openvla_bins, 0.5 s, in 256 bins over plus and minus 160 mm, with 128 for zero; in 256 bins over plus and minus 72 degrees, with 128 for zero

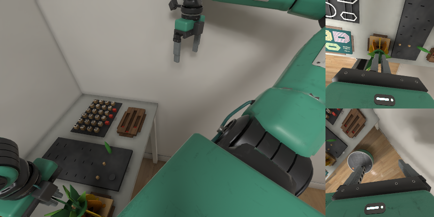R 91 -212 563, 0 71 71, 67 -52 52, 110. L -289 240 391, -1 70 71, 22 -69 69, 9. Base. Camera 655, 0 -70 -71

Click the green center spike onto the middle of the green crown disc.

128 128 128 128 128 128 255 128 116 116 128 128 128 22 128 128 128
